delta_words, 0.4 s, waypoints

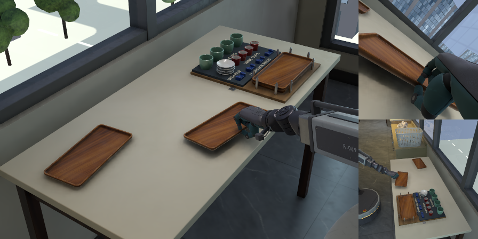R 191 909 1279, -24 91 33, -54 -41 74, 0, tips 17 39 103, 20 54 103, 7 32 71, -8 28 66, -17 31 57. Base. Camera 1755, -1 56 83, 100 2 0

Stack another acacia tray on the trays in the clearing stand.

R right 26 up 50 away 26 tipaway 1 ccw 1t504520485i504482485m500500499r500500497l500501500 B500500500
